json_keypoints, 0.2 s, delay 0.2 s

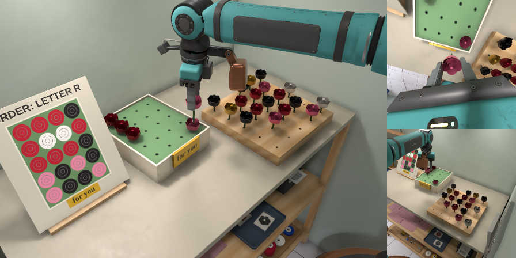R 652 227 1008, 0 0 -100, 62 -79 0, 42. Camera 71 706 1515, 60 -50 -63, -63 -77 1
{"arm": {"points": [651.4, 227.1, 1127.6, 632.9, 251.2, 1007.5, 670.9, 202.8, 1007.7]}}

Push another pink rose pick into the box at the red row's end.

{"arm": {"points": [708.7, 327.1, 1121.1, 690.3, 349.1, 1001.2, 726.3, 305.4, 1001.0]}}
